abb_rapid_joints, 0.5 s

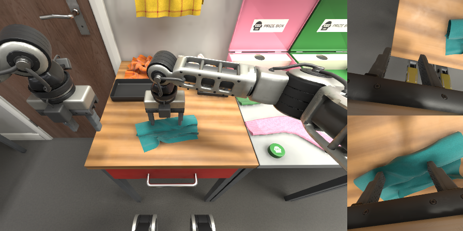R joints 71 9 -85 87 -109 91 76, 418 25 829, 0 0 -100, 0 -100 0, 80. L joints 83 64 -85 128 -94 91 64, 342 231 913, 0 0 -100, 0 -100 0, 52. Torso joints 382. Base. Head 0 52. Camera 115 0 1248, 62 0 -79, 0 -100 0
T_ROB_R: MoveAbsJ [70.9,9.3,-84.9,86.6,-109.1,90.7,76.2], vmax, fine, tool0;
T_ROB_R: g_MoveTo 80.3;
T_ROB_L: MoveAbsJ [82.6,63.8,-84.8,128.2,-93.6,91.0,64.4], vmax, fine, tool0;
T_ROB_L: g_MoveTo 51.7;
Set_torso [382.1];
Set_base [0.0,0.0,0.0];
Set_head [0.0,52.0];

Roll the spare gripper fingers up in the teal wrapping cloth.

T_ROB_R: MoveAbsJ [72.1,10.5,-82.9,89.1,-107.9,93.4,83.8], vmax, fine, tool0;
T_ROB_R: g_MoveTo 36.7;
